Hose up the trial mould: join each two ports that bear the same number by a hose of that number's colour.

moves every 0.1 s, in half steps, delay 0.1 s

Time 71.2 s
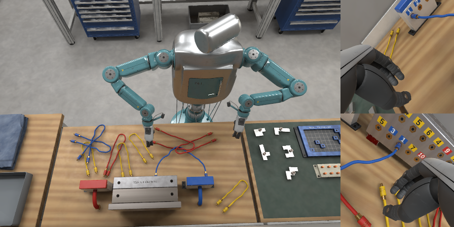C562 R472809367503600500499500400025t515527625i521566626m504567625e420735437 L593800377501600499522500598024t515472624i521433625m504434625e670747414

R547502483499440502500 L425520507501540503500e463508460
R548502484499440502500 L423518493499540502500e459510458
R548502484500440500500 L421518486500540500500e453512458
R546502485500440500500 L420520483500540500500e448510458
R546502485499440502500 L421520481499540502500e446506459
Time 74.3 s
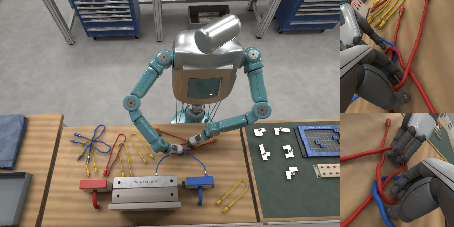C562 R509833355501600500600499498024t515527625i521566626m504565624e446753403 L537834369500600500593501536024t515472624i521433625m504434625e626759391

hold
Rt500504500i500496500m500500502 Lt500498500i500502500m500503500
Rt500506500i500494500m500498502 Lt500496500i500505500m500505500
Rt500506500i500494500m500501502 Lm500505500
Rt500506499i500494499m500503501 Lt500496500i500505500m500505500
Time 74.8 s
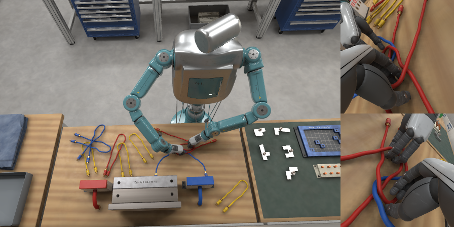C562 R509833355501600500600499499016t516532625i521561626m504564624e446753403 L537834370499600500593501536018t515470624i521437625m504438625e626759391

Rt500506500i500494500 Lt500496500i500505500m500505500
Ri500494500 Li500505500m500505500
Rt499505500i500495500m500503502 Lt500496500i500505500m500505500
Rt499507499i500494500 Lt500496500i500505500m500505500
Rt499508499i500494500m500503502 Lt500496500i500505500m500505500
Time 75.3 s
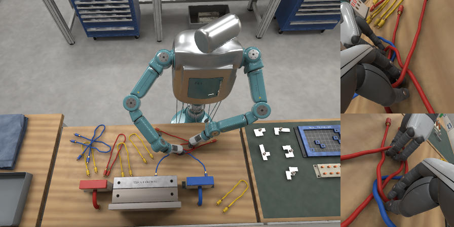C562 R509833355501600500600499498009t516535625i521553626m504566624e446753403 L537834370499600500593501536006t515465624i521444626m504445626e626759391

Rt499503499i500494499 Lt500495500i500506500m500505500
R497510501t500511496i500493497m500499501 Lt500495500i500506499m500506500
Rt502527489i498483492m500494499 Lt500496500i500507499m500505500
Rt504540479i497474486m500489497 Lt500495500i499507498
Rt504543476i496472484m500488496 Lt501491497i499508497m500504498
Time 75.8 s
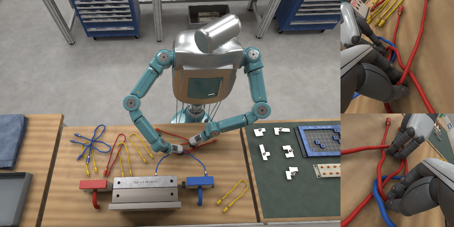C562 R509833355501600499600499499006t518538625i524552626m504565623e446753403 L537834369499600500593501536000t515462625i522447626m504451626e626759391

Lt503475490i497519492m501509495
Lt505462479i496529485m502514491
Lt506461477i496529484m502515491
Lt506464479
Lt506466480
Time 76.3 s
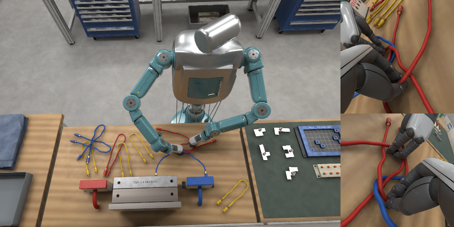C562 R509833355501600500600499499005t516538625i521552626m503566624e446753403 L537834370500600500593501536000t514455622i521451625m504455624e626759391

Ri497471484
hold
hold
hold
L499500497
hold
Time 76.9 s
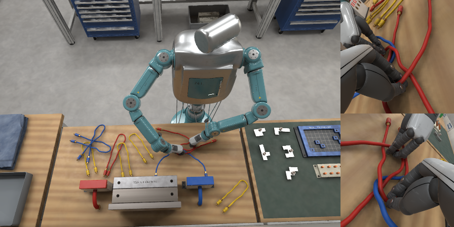C562 R509833355501600500600499499004t516540625i521552626m503566624e446753403 L537834370500600500593501536000t514455623i521451625m504456624e626759391

hold
L499502497
hold
hold
hold
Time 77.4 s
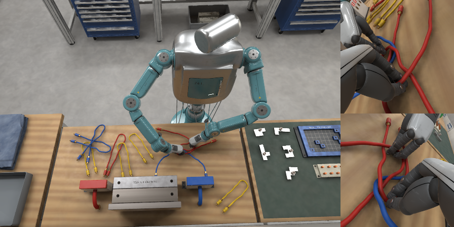C562 R509833355501600500600499499004t516540625i521552626m503566624e446753403 L537834369499600500593501536000t514455623i521451625m504456623e626759391

R496490498t504536480i497474487m501489497
R496472500t502518491i499490494m501493499
R500460500500494500500t500493499i500506498m500505503
R500462504500486500500t503477504i500517501m500509503
R500470504500482500500i500516501m500509503
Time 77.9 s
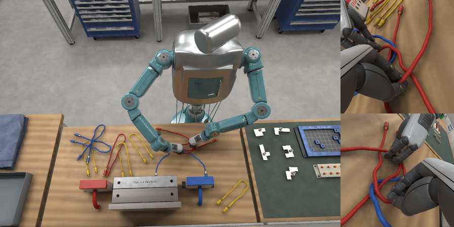C562 R508826356500600500600500503004t514541622i521556625m504563624e444750403 L537834369499600500593501536000t514455623i521451625m504456623e626759391

R500478504500480500500m500504501
R500484504502480501500
R500488504502482501500
R501492503500488500500
hold
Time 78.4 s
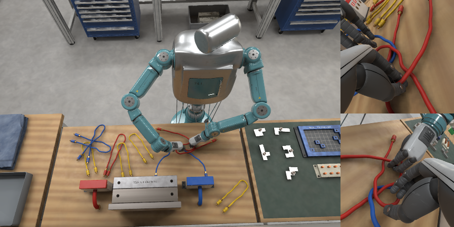C562 R508822357500600500598500519024t515528624i521567625m504567625e445749402 L537834369499600500593501536000t514455623i521451625m504456623e626759391

hold
hold
R500520500e506502496
R501536503
R503542503
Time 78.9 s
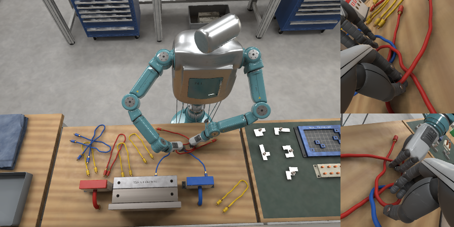C562 R508825357500600500598500519024t515528624i521567625m504567625e446750401 L537834369499600500593501536000t514455623i521451625m504456623e626759391

R501540503
R500538500
R501532498
R500520500
hold
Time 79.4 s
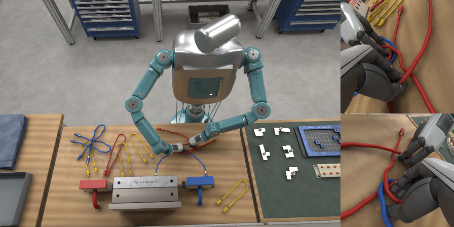C562 R509834357500600500598500519024t515528624i521566625m504567625e449755401 L537834369499600500593501536000t514455623i521451625m504456623e626759391

hold
Rt500504500i500497500m500497500
Rt500506500i500495500m500495500
Rm500495500
Rt500506500i500494500m500495500
Rt500506500i500495500m500495500
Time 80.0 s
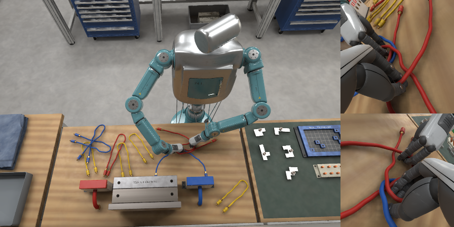C562 R508834357500600500598500519016t515531625i521562625m504562625e449755401 L537834369499600500593501536000t514455623i521451625m504456623e626759391

Ri500495500m500495500
Rt500507500i500494500m500495500
Rt500507499i500494500m500495500
Rt500508499i500494500m500495500
Rt500508499i500494499m500495500
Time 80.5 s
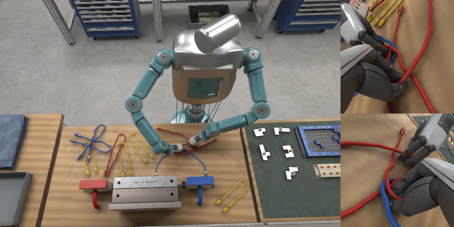C562 R508834357500600500598500519001t515538625i521554626m504555625e449754401 L537834369499600500593501536000t514455623i521451625m504456623e626759391

Ri500493499m500495500
Rt500503499i499497499m500495500
Rt501511497i499491497m500498499
Rt503527489i497481492m500493496
Rt506541479i497473486m501490493
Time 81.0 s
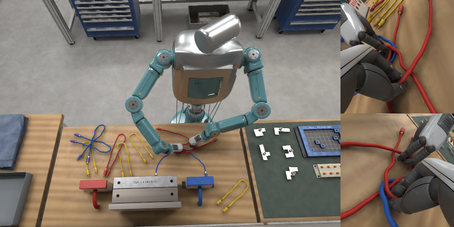C562 R509834357500600500598500519000t514538626i522552626m504548625e449755401 L537834369499600500593501536000t514455623i521451625m504456623e626759391

Rt507544475i495472484m501488492
Rt507541476i494476486
Ri496476486m502489494
hold
hold
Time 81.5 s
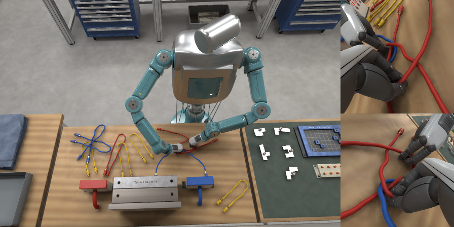C562 R508834357500600500598500519000t513544624i521547625m505548624e449755401 L537834369499600500593501536000t514455623i521451625m504456623e626759391

Rt507538477
R500490500 L504492500
R496470500 L513472499
R492450499 L522456499e527466492
R492440499 L530454500e534462493
R492442499 L538458499e540466498
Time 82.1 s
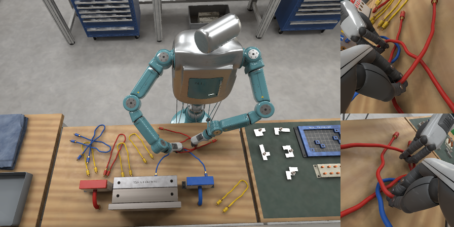C562 R507825357500600500598500519000t513544624i521548625m505548624e446750402 L541827369499600499593501536000t514455623i521451625m504456623e631753390

R494446499 L546466498
R496456500 L558470497
R497478501 L570478495
L576482496
L577484494
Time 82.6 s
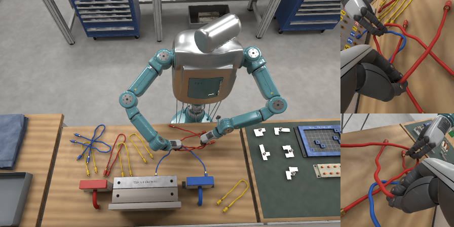C562 R506816357500600500598500519000t513544624i521548625m505548624e443746403 L557819368499600499593501536000t514455623i521451625m504456623e646746393

L577482494
L577482494
L577480494
L575476493e548462529
L569468491501498498500
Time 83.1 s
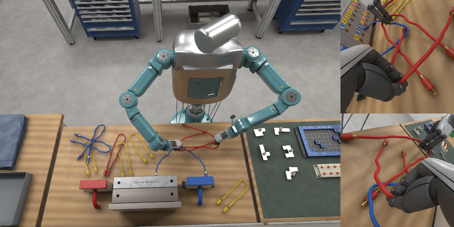C562 R506817357500600500598500519000t513544624i521548625m505548624e443746403 L577814366499600499593501536000t514455623i521451625m504456623e661738401

L564458488501494498500
L556444487500492500500
L548428484502490501500
L537414481502488501500
L523406477501486498500
